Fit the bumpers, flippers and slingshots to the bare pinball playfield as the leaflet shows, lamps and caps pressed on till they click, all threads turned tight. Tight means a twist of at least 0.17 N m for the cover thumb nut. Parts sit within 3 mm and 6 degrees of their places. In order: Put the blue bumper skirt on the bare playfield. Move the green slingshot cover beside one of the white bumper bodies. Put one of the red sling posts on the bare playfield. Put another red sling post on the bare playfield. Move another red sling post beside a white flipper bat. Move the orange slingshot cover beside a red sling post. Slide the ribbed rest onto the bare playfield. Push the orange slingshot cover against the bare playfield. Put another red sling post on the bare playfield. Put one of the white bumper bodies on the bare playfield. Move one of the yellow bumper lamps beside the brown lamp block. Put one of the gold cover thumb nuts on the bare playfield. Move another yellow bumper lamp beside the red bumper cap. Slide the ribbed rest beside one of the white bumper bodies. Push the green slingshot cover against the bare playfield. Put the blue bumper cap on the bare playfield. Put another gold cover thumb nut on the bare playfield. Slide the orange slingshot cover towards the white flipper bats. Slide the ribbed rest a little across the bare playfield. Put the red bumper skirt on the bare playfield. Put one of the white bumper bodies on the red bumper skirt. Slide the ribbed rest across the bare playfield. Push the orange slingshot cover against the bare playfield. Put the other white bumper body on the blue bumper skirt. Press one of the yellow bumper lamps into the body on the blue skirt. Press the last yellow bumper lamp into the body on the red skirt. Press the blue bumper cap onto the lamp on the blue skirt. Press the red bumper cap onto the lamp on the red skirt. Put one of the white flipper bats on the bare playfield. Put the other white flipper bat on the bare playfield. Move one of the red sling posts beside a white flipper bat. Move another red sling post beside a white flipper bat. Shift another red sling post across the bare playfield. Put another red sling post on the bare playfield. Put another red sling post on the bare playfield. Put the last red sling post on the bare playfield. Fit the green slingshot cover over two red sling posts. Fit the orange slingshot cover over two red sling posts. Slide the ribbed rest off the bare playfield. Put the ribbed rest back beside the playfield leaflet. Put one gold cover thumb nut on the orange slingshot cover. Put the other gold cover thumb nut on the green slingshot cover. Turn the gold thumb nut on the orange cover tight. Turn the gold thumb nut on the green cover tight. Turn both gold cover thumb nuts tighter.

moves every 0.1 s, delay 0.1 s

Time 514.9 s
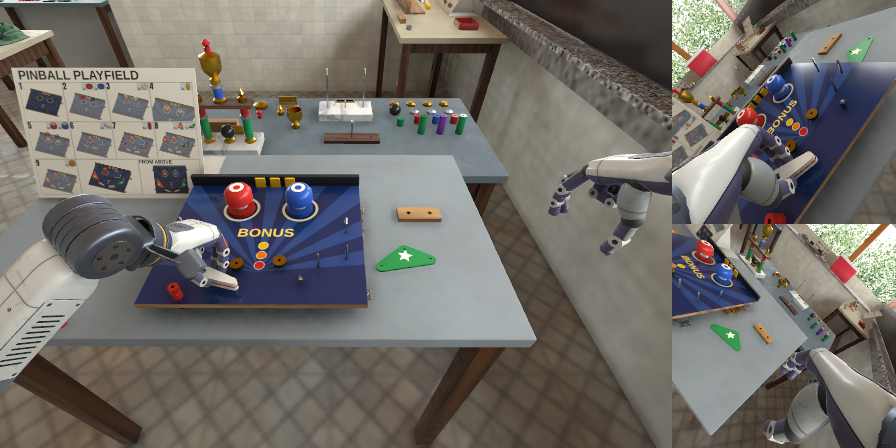C544 R589582334500600500470500595067t515505625i524588626m506588625r490540566l479539560e635532237 L448614338500600502464502407015t515469624i524440625m506438625r490457556l478458551e385602262 E487544

L500508500
L500507500
hold
hold
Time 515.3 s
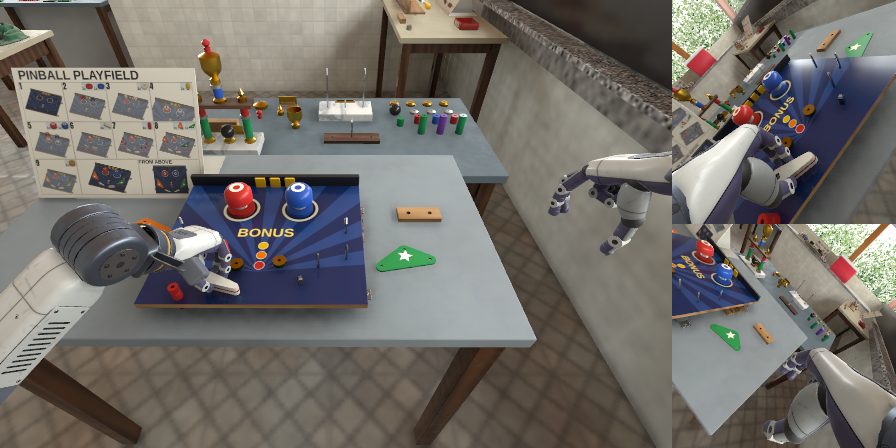C544 R589582334500600500470500595067t515505625i524588626m506588625r490540566l479539560e635532237 L448617338500600502464502407015t515469624i524440625m506438625r490457556l478458551e385603261 E487544

hold
Lt501488497i499507498m500507497
Lt500496499i500502499m500502499
Lt500501500i500499500m500499500
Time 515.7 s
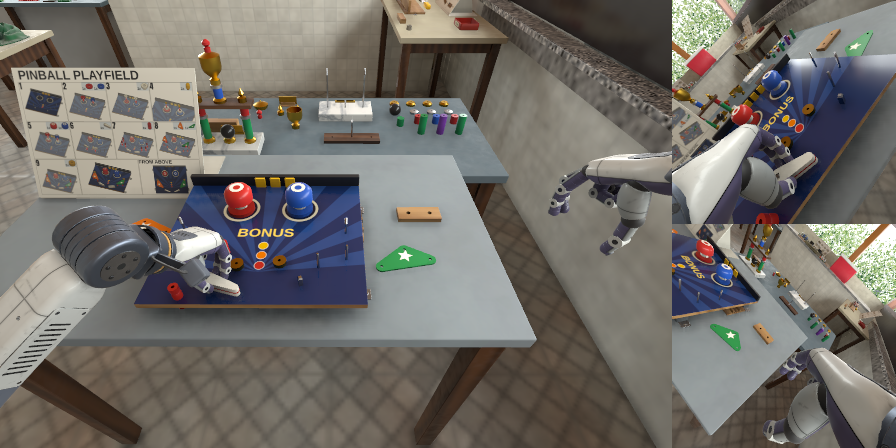C544 R589582334500600500470500595067t515505625i524588626m506588625r490540566l479539560e635532237 L448617338500600502464502407016t514470624i524440625m506438625r490457556l478458551e385603261 E487544

Lt500503500i500496500m500497500
Lt500505500i500495500m500495500
Lt501508500i500490500m500492500r500502504l501502503
Lt501505500i500492500m500494500r500501504l500501503
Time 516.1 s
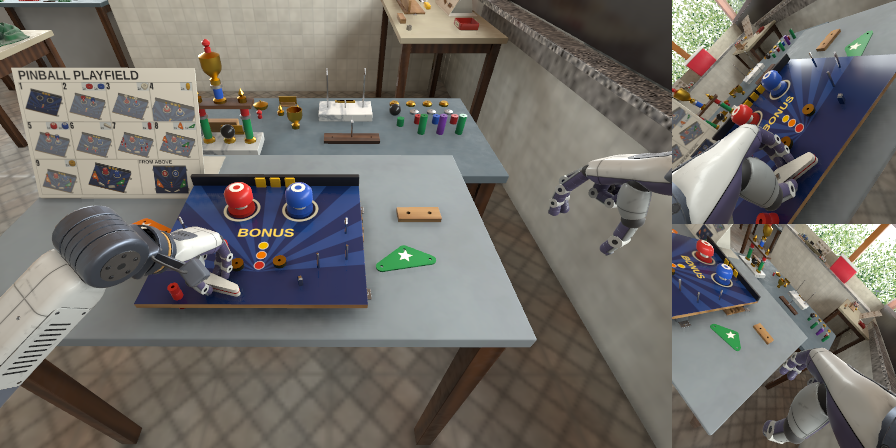C544 R589582334500600500470500595067t515505625i524588626m506588625r490540566l479539560e635532237 L448617338500600502464502407031t515477624i524431626m506431625r490459558l478459553e385603261 E487544

Li500496500r500502507l500501504
Ll500501502
Lr500500504l501502504
L500499500r500500502
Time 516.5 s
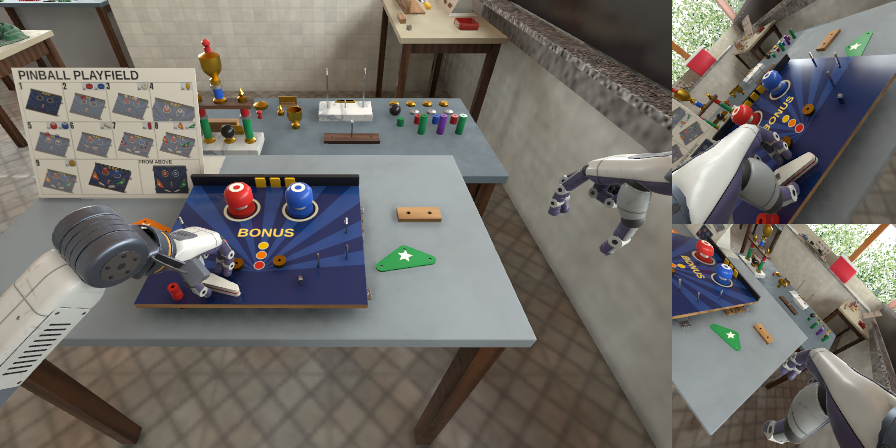C544 R589582334500600500470500595067t515505625i524588626m506588625r490540566l479539560e635532237 L448617338500600502464502407034t515478624i524429625m506429625r490460563l478460556e385603261 E487544

L500492500r500500502l501501503
L498482500r500500502
L490470500
L478463499500501500500
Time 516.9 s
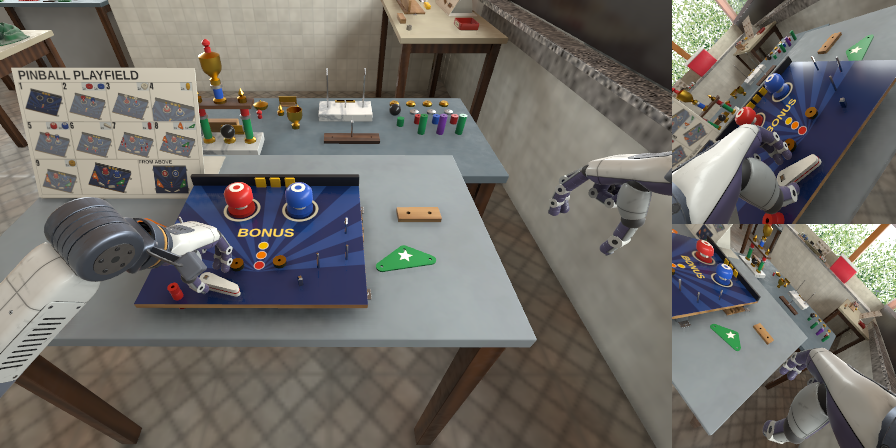C544 R589582334500600500470500595067t515505625i524588626m506588625r490540566l479539560e635532237 L446611338500600502464502407034t515478624i524430625m506429625r490460566l479461559e384601263 E487544

L461472498
L447487497499502500500
L439498497
L438500497
